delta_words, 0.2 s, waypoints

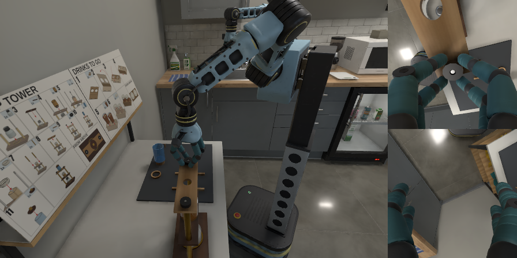R 209 241 1275, 0 100 0, -55 0 -84, 112, tips 19 -66 131, 19 66 131, -19 66 131, -19 -66 131. L -31 405 506, 0 100 -1, -94 0 33, 13, tips 19 15 131, 19 -14 131, -19 -14 131, -19 14 131. Base. Camera 719, -2 50 86, 100 3 0

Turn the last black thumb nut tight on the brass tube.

R tipaway 0 L right 0 ccw 5 open 1i500499500m500500500r500501500 B500500500
